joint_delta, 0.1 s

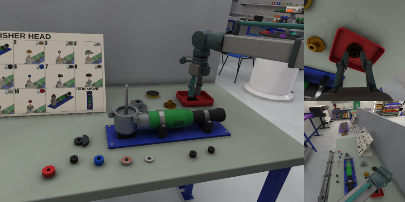R joints 64 86 202 202 0 -86 0, 431 -774 45, 0 0 -100, -90 -44 0, 32. Torso joints 687. Base. Camera 846 -4 403, -25 -86 -44, -97 25 7

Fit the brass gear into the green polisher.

R483527502502500472517500 B500500500
